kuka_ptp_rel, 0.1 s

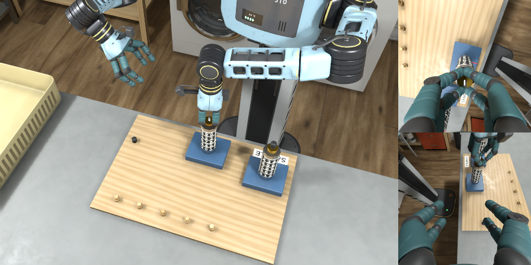R joints 40 64 -19 102 115 -102 27, 422 -259 249, -10 65 -75, 99 15 0, 71, tips 19 -44 131, 19 44 131, -19 44 131, -19 -44 131. L joints 106 10 -103 87 -74 81 -85, 449 -28 181, 0 0 -100, -93 -36 0, 0, tips 20 4 130, 19 -7 130, -19 -5 130, -19 6 130. Torso joints 731. Camera 1116 266 1111, -53 -26 -81, -44 90 0

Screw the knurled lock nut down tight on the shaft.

R: GRIP(71.8)
L: PTP_REL {A1 -0.79, A2 0.21, A3 0.94, A4 0.11, A5 -0.90, A6 0.62, A7 -11.32}
